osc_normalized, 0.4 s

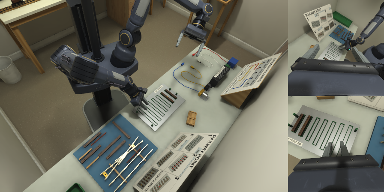R 416 123 77, 45 41 -80, 68 -74 0, 27. L 379 378 407, 47 -72 -52, -74 -63 20, 110. Base. Camera 842 -231 1015, -44 34 -83, 52 85 7

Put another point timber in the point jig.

[0.040, -0.572, 0.002, -0.004, 0.012, 0.370, 0.51, 0.000, 0.000, 0.000, 0.000, 0.000, 0.000, -1.00, 0.000, 0.000, 0.000]
